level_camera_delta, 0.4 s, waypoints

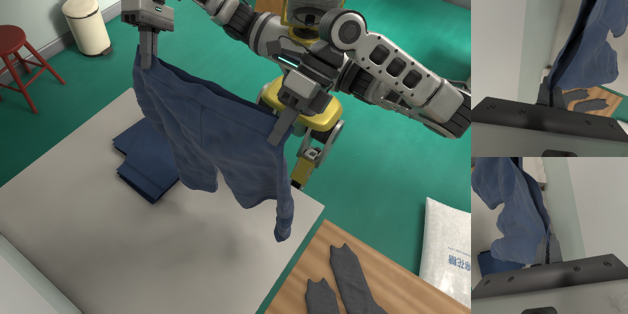R -174 500 580, -4 70 -71, -46 -65 -61, 3. L 83 501 388, -45 76 -47, 45 65 61, 3. Base. Camera 1052, 2 82 57, 100 -2 0

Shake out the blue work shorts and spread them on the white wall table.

R486475482500500500497 L486474483500500500497 B500500500
